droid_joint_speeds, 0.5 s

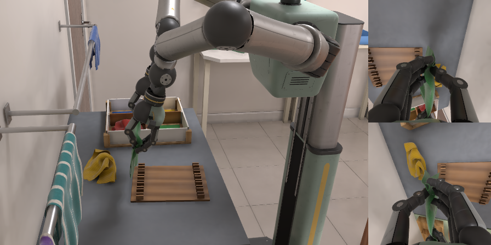R joints 116 11 -120 111 -62 -3 12, 525 -32 222, 31 -2 -95, -95 8 -31, 0, tips 0 -8 143, 23 3 145, 0 10 148, -23 3 144. L joints 114 33 -122 117 -61 -7 -15, 538 156 218, 31 -2 -95, 95 -8 31, 0, tips 0 9 143, 23 -1 145, 0 -9 147, -23 -2 145. Torso joints 802. Base. Camera 571 1188 800, -15 -89 -44, -99 15 3

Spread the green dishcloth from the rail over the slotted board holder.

[-0.16, 0.03, -0.10, -0.02, 0.08, -0.12, -0.03, 1.00, 0.000, 0.000, 0.000, 0.000, 0.000, 0.000, 0.000, 0.000, 0.000, 0.000, 0.000, 0.000, -0.20, -0.12, -0.03, -0.11, 0.08, -0.08, -0.03, 1.00, 0.000, 0.000, 0.000, 0.000, 0.000, 0.000, 0.000, 0.000, 0.000, 0.000, 0.000, 0.000, 0.001, 0.000, 0.000, 0.000]
